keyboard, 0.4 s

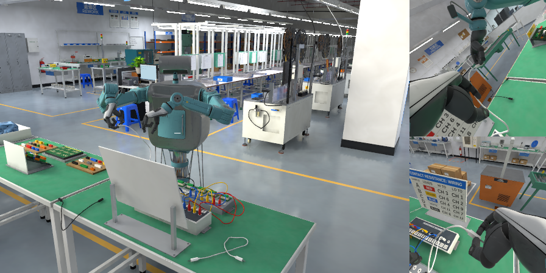R -438 441 1633, 58 81 -10, -56 31 -77, 0, tips 18 36 106, 18 57 108, 6 45 62. L -292 460 1648, -26 96 -9, 84 28 47, 15, tips 15 -26 125, 15 -68 125, 7 -43 74. Base. Camera 832, 0 28 96, 100 -1 0

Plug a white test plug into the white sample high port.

R> x1 L> a55 r62 s8 i13 j8 x1
